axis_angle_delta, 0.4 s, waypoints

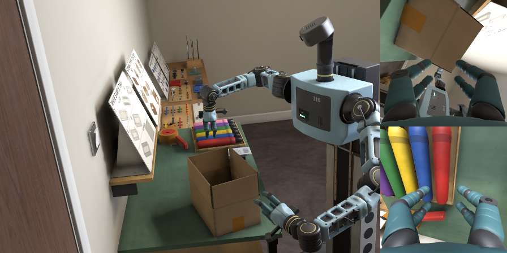R 288 -565 901, -4 -21 -98, 37 91 -20, 50, tips 18 -33 131, 19 33 131, -19 33 131, -19 -33 131. L 517 215 953, -2 -100 0, 50 -1 87, 44, tips 18 30 131, 19 -30 131, -19 -30 131, -19 30 131. Base. Camera 1245 1256 1756, -39 -84 -37, -88 46 -11

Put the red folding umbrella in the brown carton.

right position: -3.2 1.2 -0.8; rotation: -0.03 0.89 -0.45 2.8; gripper: 5.0; thumb: 0.0 0.0 0.0; index: 0.0 0.0 0.0; middle: 0.0 0.0 0.0; ring: 0.0 0.0 0.0
left position: -0.1 0.1 0.0; rotation: 0.62 -0.68 0.38 0.2; gripper: 4.5; thumb: 0.0 0.1 0.1; index: 0.0 0.0 0.0; middle: 0.0 0.0 0.0; ring: 0.0 -0.1 0.0
base: 0.0 0.0 0.0
